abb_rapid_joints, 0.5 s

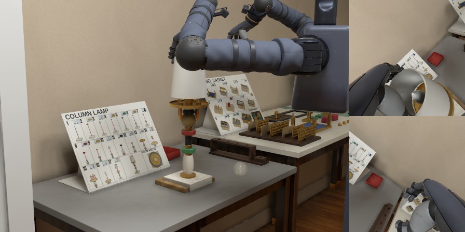R joints 122 58 -86 130 86 -99 82, 428 -214 474, 0 0 -100, 98 -22 0, 50, tips 15 14 124, 24 79 125, 6 79 125, -10 40 67, -21 39 60. L joints 90 44 -59 118 77 -93 46, 484 122 453, 0 -1 -100, -91 42 0, 96, tips 15 12 122, 21 -109 122, 4 -106 124, -12 -102 122, -28 -102 104. Torso joints 729. Base. Camera -208 1562 560, 45 -87 -19, -89 -46 0
T_ROB_R: MoveAbsJ [122.3,57.8,-86.3,129.5,86.0,-98.8,81.7], vmax, fine, tool0;
T_ROB_R: g_MoveTo 50.1;
T_ROB_R: Set_thumb [15.0,14.1,124.0];
T_ROB_R: Set_index [23.6,79.2,125.1];
T_ROB_R: Set_middle [6.0,79.1,124.9];
T_ROB_R: Set_ring [-9.9,40.0,66.5];
T_ROB_R: Set_little [-21.3,39.1,60.0];
T_ROB_L: MoveAbsJ [90.2,44.1,-58.6,117.9,77.4,-92.6,45.6], vmax, fine, tool0;
T_ROB_L: g_MoveTo 96.0;
T_ROB_L: Set_thumb [14.8,12.2,122.1];
T_ROB_L: Set_index [21.5,-109.4,122.2];
T_ROB_L: Set_middle [3.5,-106.1,124.3];
T_ROB_L: Set_ring [-12.5,-102.5,121.5];
T_ROB_L: Set_little [-27.8,-101.5,103.8];
Set_torso [728.6];
Set_base [0.0,0.0,0.0];

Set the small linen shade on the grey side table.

T_ROB_R: MoveAbsJ [122.4,57.8,-86.3,129.6,86.0,-98.9,81.7], vmax, fine, tool0;
T_ROB_R: g_MoveTo 50.3;
T_ROB_R: Set_thumb [15.1,13.8,124.0];
T_ROB_R: Set_index [23.6,78.9,124.9];
T_ROB_R: Set_middle [6.0,79.3,124.9];
T_ROB_R: Set_ring [-9.8,40.7,65.9];
T_ROB_R: Set_little [-21.5,39.2,59.5];
T_ROB_L: MoveAbsJ [102.9,38.3,-55.5,105.5,85.6,-100.9,41.9], vmax, fine, tool0;
T_ROB_L: g_MoveTo 90.0;
T_ROB_L: Set_thumb [14.5,-1.2,125.1];
T_ROB_L: Set_index [20.6,-97.2,125.9];
T_ROB_L: Set_middle [4.5,-102.0,125.3];
T_ROB_L: Set_ring [-12.4,-102.7,121.5];
T_ROB_L: Set_little [-28.1,-101.6,103.8];
